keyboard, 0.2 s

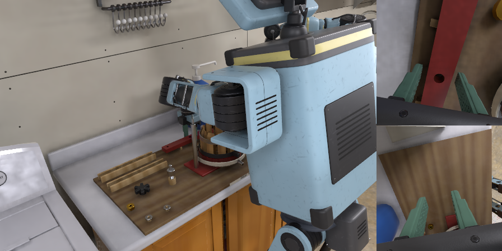R 346 414 1375, 0 100 -1, 64 -1 -77, 38. L -39 637 1267, 0 100 1, 63 1 -78, 52. Base. Camera 679, -3 42 91, 100 8 0

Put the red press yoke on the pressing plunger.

L> f8
